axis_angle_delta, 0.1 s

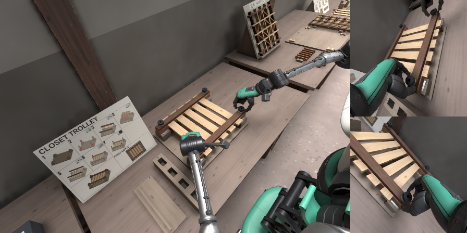R 525 -107 131, 0 0 -100, 96 27 0, 22, tips 15 21 124, 15 73 126, 7 43 71, -10 41 61, -21 39 55. L 530 232 131, -2 0 -100, -71 71 1, 20, tips 15 -22 124, 15 -72 125, 7 -44 65, -10 -41 58, -22 -40 53. Base. Camera 277 511 758, 54 -41 -73, -69 -72 -10

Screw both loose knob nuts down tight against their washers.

right position: 0.1 0.0 0.1; rotation: 0.02 0.00 1.00 23.5; gripper: 2.1; thumb: 0.0 0.0 0.0; index: 0.1 -0.1 -0.1; middle: 0.0 0.0 0.2; ring: 0.0 -0.2 0.3; little: 0.0 0.1 0.2
left position: 0.0 0.0 0.1; rotation: 0.00 -0.02 1.00 23.5; gripper: 2.1; thumb: 0.0 0.1 0.0; index: 0.0 0.0 0.0; middle: 0.0 0.0 0.7; ring: 0.0 0.1 0.6; little: 0.0 0.1 0.3
base: 0.0 0.0 0.0
